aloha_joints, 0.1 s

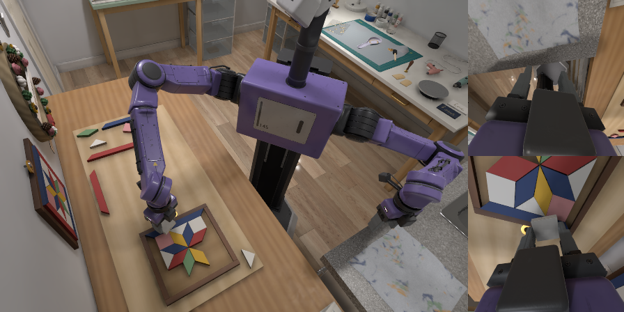R joints 121 39 43 93 92 77 117, 542 -251 78, -1 -2 -100, 98 -19 0, 48. L joints 139 104 61 133 -28 -144 122, 330 390 187, 0 0 -100, 53 -85 0, 55. Torso joints 750. Base. Camera 863 53 934, -61 -18 -77, -36 93 7
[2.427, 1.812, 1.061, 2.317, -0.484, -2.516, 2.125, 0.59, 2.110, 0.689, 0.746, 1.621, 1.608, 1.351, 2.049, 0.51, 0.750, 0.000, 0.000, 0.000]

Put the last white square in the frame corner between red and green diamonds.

[2.427, 1.812, 1.061, 2.316, -0.483, -2.516, 2.124, 0.59, 1.954, 0.449, 0.840, 1.294, 1.694, 1.386, 2.200, 0.41, 0.750, 0.000, 0.000, -0.001]
